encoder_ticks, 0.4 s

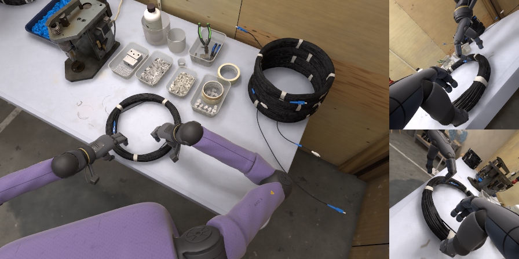R joints 49 61 -36 125 62 -69 14, 507 -251 52, 0 1 -100, 81 59 1, 51, tips 17 7 105, 26 74 106, 7 74 106. L joints 85 20 -86 105 38 -46 41, 533 -78 50, 17 -25 -95, -54 78 -30, 50, tips 17 -7 106, 26 -73 107, 7 -73 107. Torso joints 181. Camera 120 -230 940, 41 -13 -90, -29 -96 1
2604,2737,1640,3470,2757,1267,2209,51,17,7,105,26,74,106,7,74,106,3011,2280,1074,3248,2485,1520,2520,50,17,-7,106,26,-73,107,7,-73,107,181

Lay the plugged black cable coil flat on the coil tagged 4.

2550,2737,1623,3459,2712,1320,2201,37,17,13,105,26,66,106,7,66,106,2963,2269,1063,3209,2439,1555,2512,36,17,-14,106,26,-65,107,7,-65,107,181
